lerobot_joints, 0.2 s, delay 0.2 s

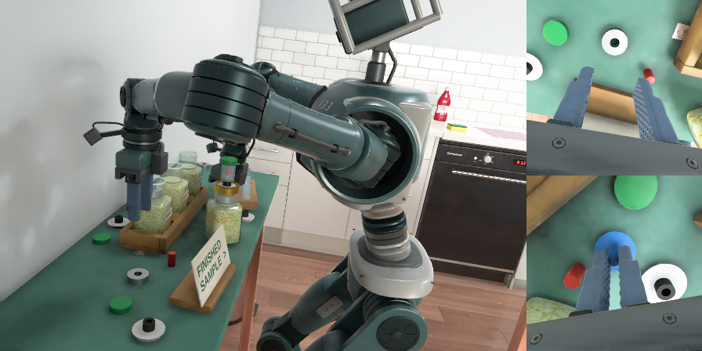R joints 101 34 -117 128 -104 72 -62, 349 -123 39, 13 -5 -99, -39 -92 0, 10. L joints 117 50 -116 109 -75 80 -126, 435 227 152, 0 0 -100, 0 -100 0, 40. Torso joints 363. Base. Camera 145 936 485, 9 -95 -31, -98 -13 11
{"right_j1.pos": 100.8, "right_j2.pos": 34.5, "right_j3.pos": -117.0, "right_j4.pos": 127.8, "right_j5.pos": -103.7, "right_j6.pos": 71.7, "right_j7.pos": -62.0, "right_grip.pos": 9, "left_j1.pos": 117.0, "left_j2.pos": 49.6, "left_j3.pos": -116.2, "left_j4.pos": 108.6, "left_j5.pos": -75.2, "left_j6.pos": 80.4, "left_j7.pos": -126.5, "left_grip.pos": 36, "t1.pos": 362.9, "forward.pos": 0.0, "left.pos": 0.0, "turn_left.pos": 0.0}

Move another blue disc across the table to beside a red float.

{"right_j1.pos": 100.2, "right_j2.pos": 34.3, "right_j3.pos": -117.4, "right_j4.pos": 127.5, "right_j5.pos": -104.5, "right_j6.pos": 71.5, "right_j7.pos": -61.8, "right_grip.pos": 6, "left_j1.pos": 117.0, "left_j2.pos": 49.6, "left_j3.pos": -116.2, "left_j4.pos": 108.6, "left_j5.pos": -75.2, "left_j6.pos": 80.4, "left_j7.pos": -126.5, "left_grip.pos": 36, "t1.pos": 362.9, "forward.pos": -0.2, "left.pos": -0.2, "turn_left.pos": 0.0}
